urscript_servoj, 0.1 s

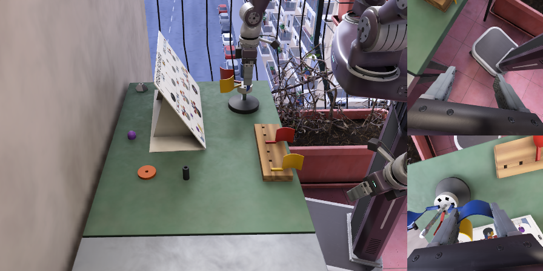R joints -26 34 32 89 1 26 12, 416 -13 171, -1 0 -100, -22 98 1, 59. L joints 109 44 39 100 18 25 -3, 28 376 84, 28 -40 -87, -82 -57 0, 74. Torso joints 831. Base. Camera 262 1124 781, 21 -76 -61, -97 -26 -1
servoj([-0.4524, 0.5848, 0.5541, 1.5462, 0.0187, 0.4600, 0.2131]) # right
rq_move(94) # right
servoj([1.9047, 0.7751, 0.6810, 1.7490, 0.3215, 0.4449, -0.0498]) # left
rq_move(55) # left
set_torso([0.831])
set_base([0.000, 0.000, 0.0000])

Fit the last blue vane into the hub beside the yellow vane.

servoj([-0.4459, 0.5870, 0.5526, 1.5438, 0.0192, 0.4623, 0.2158]) # right
rq_move(105) # right
set_base([0.000, 0.000, 0.0001])
